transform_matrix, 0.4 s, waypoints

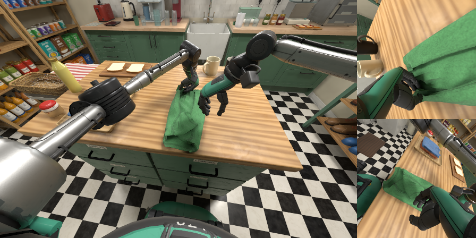R 439 -61 1000, -5 -22 -97, 21 95 -22, 26, tips 15 26 125, 21 67 125, 4 67 125, -13 68 122, -28 70 109. L 666 73 926, 16 59 -80, -41 77 49, 14, tips 15 -32 124, 21 -61 125, 4 -60 124, -13 -62 122, -26 -64 110. Base. Head 9 43. Camera 129 12 1307, 64 11 -76, 15 -99 -2
right matrix: -0.977 0.207 -0.053 0.439 0.213 0.952 -0.218 -0.061 0.006 -0.224 -0.975 1.000; gripper: 0.026; thumb: 0.015 0.026 0.125; index: 0.021 0.067 0.125; middle: 0.004 0.067 0.125; ring: -0.013 0.068 0.122; little: -0.028 0.070 0.109
left matrix: -0.898 -0.412 0.156 0.666 -0.252 0.770 0.586 0.073 -0.361 0.487 -0.795 0.926; gripper: 0.014; thumb: 0.015 -0.032 0.124; index: 0.021 -0.061 0.125; middle: 0.004 -0.060 0.124; ring: -0.013 -0.062 0.122; little: -0.026 -0.064 0.110
base: 0.000 0.000 0.000
head: 0.150 0.750

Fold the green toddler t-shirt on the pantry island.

right matrix: -0.977 0.207 -0.053 0.439 0.214 0.952 -0.218 -0.061 0.006 -0.224 -0.975 1.000; little: -0.027 0.070 0.109
left matrix: -0.898 -0.412 0.155 0.664 -0.252 0.770 0.586 0.042 -0.361 0.487 -0.795 0.935; gripper: 0.016; thumb: 0.015 -0.031 0.124; index: 0.021 -0.062 0.126; middle: 0.004 -0.062 0.125; ring: -0.013 -0.063 0.122; little: -0.028 -0.065 0.109
